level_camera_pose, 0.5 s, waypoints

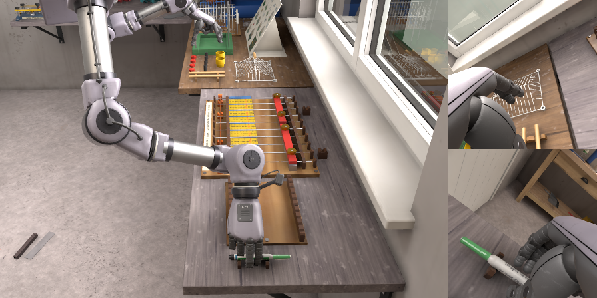R 56 732 698, 0 100 0, 1 0 -100, 25, tips 15 27 125, 22 67 125, 5 67 125, -11 40 67, -27 37 60. L -80 553 1708, 0 100 0, -94 0 -35, 96, tips 15 12 123, 26 -105 124, 5 -106 125, -11 -40 77, -27 -37 79. Base. Camera 743, -1 53 85, 100 1 0
R514683424500600500501500400025t500500500i500500500m500500500r500500500l500500500 L480638677500600500406500465096t500500500i500500500m500500500r500500500l500500500 B500500500

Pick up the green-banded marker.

R514683424500600500501500400015t500506500i500495500m500495500 L480638677500600500406500465093t500493501i499507501m500507500r500500488l500500480
